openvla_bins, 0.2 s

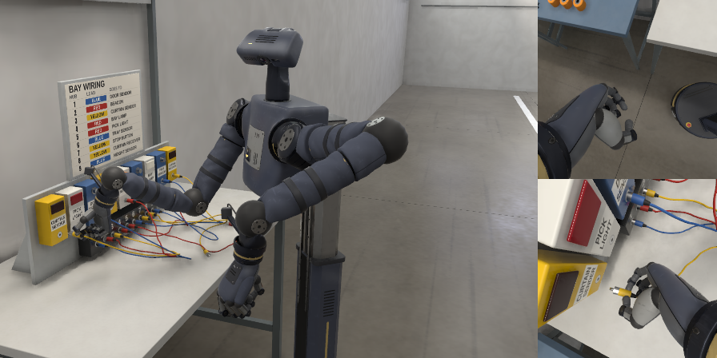R -580 180 1622, -65 70 -30, 15 50 85, 3, tips 18 34 106, 20 58 108, 7 46 62, -10 43 56, -22 42 51. L -44 273 1146, 37 70 61, 75 -61 26, 10, tips 17 -29 107, 17 -65 108, 7 -43 74, -10 -40 66, -21 -39 59. Base. Camera 803, 2 -96 -29

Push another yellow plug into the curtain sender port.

117 130 133 128 130 129 0 128 128 128 128 128 128 128 128 128 128 128 128 128 128 128 128 128 128 128 128 128 28 128 128 128 128 128 128 128 128 128 128 128 128 128 128 128 128 128 128
